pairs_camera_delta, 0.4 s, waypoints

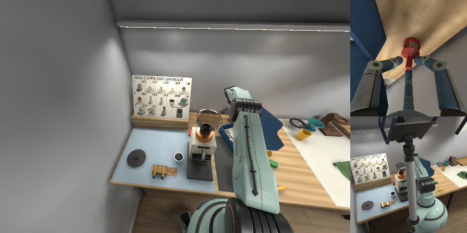R 483 -15 963, 42 60 68, 12 -78 61, 29, tips 0 -23 146, 20 11 147, -20 11 147. Base. Camera 1557, 0 -69 -72

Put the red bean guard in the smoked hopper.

position x=+0 y=+1 z=+1 grip=-9 thumb thumb_x=+0 thumb_y=+5 thumb_z=+0 index index_x=-4 index_y=-2 index_z=+0 middle middle_x=+5 middle_y=-3 middle_z=+0 | base forward=+0 left=+0 turn_left=+0.0
